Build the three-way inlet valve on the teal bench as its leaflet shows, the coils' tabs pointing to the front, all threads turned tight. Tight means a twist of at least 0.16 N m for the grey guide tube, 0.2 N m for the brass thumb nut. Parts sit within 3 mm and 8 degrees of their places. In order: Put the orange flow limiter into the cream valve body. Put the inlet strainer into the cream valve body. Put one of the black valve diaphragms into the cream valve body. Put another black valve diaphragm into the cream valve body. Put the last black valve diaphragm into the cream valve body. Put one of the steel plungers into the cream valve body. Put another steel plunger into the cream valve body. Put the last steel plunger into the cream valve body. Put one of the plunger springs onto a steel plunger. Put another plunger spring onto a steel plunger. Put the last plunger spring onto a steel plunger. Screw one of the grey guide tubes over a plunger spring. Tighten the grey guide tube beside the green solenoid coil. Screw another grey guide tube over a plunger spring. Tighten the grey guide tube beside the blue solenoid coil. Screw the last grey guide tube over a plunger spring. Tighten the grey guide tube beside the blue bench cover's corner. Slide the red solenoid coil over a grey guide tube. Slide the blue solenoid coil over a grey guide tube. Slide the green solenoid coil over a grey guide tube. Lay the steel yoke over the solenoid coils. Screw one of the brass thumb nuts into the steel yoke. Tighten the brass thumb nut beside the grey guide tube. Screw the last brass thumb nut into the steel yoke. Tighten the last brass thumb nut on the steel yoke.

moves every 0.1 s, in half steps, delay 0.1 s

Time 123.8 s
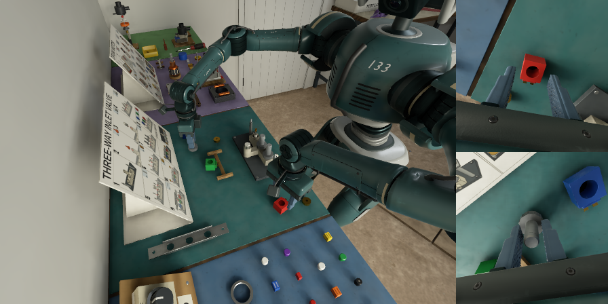C545 R458647407500600499501501600024e500578469 L530644342499600500438500579045e575565285

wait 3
R500500500500500500493
hold
hold
R514482500500496500500
R532464502500490500500
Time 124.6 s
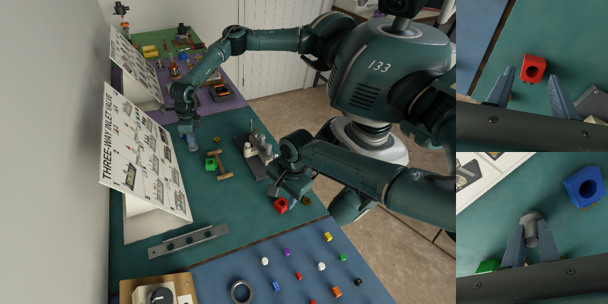C545 R459646407500600499500501600017e500577469 L530644342499600500438500579045e575565285

R562452505498466502500
R590454506500442500500
R606456507500434500500
R610456505500434498500
R612458507500434498500e513476534
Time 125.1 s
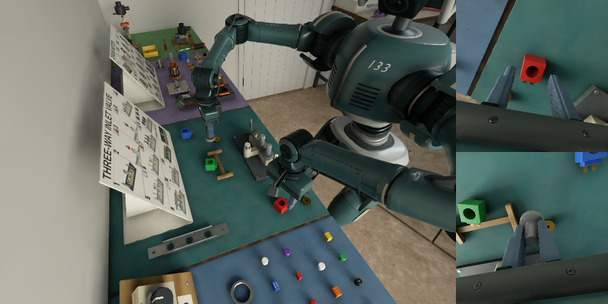C545 R481634409499600499457501590017e503571482 L530644342499600500438500579045e575565285

R612458507502434498500e512474528
R612456507502436498500e511476524
R610458505500436498500e508478513
R600468506500438498500
R584480506500444500500
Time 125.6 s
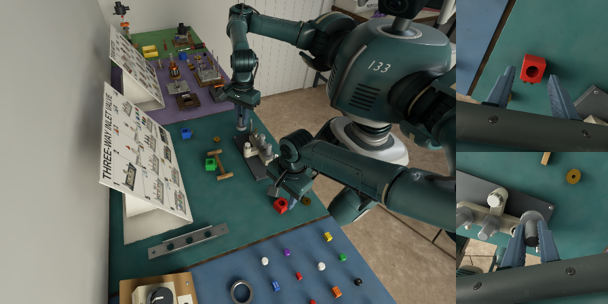C545 R509624411499600499415500552017e506565487 L530644342499600500438500579045e575565285

R558498504500462500500
R534514503
R514516500
hold
R500502500
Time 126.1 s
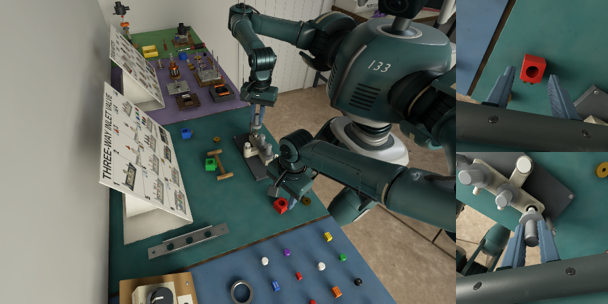C545 R518626412499600499407499537017e505566486 L530644342499600500438500579045e575565285

hold
R500502500
R500508500
R500516500502500498500
R500528500
R498538500
R498542500
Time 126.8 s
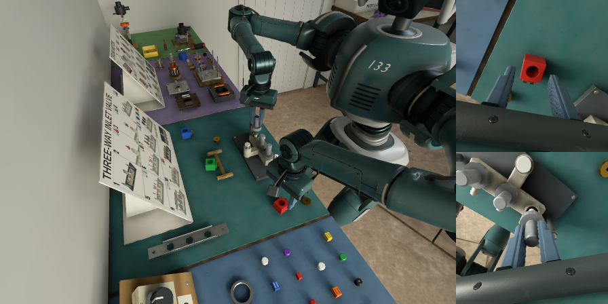C545 R518630412500600500407500537017e505569486 L530644342499600500438500579045e575565285

R500540500
R502530500
R500516500
R500506500
hold
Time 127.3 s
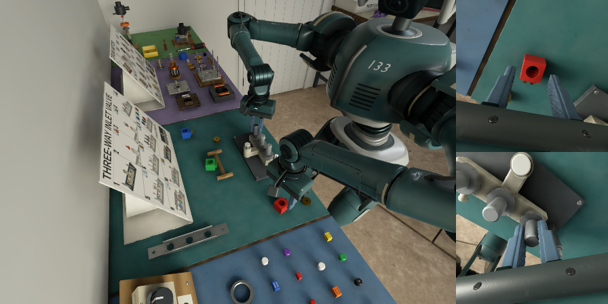C545 R517637412500600500407500538018e504572485 L530644342499600500438500579045e575565285

hold
R500502500500546500500e500494500
R500502500500592500500
R500502500500614500500
R500502500500616500500
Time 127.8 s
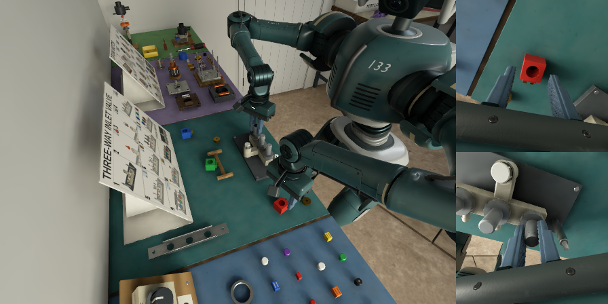C545 R518637412500600500438500578017e504572485 L530644342499600500438500579045e575565285

R500502500500618500500e500500498
R500502500500618500500
R500504500500618500500
R500504500500616500500
R500504500502616500500e499498496
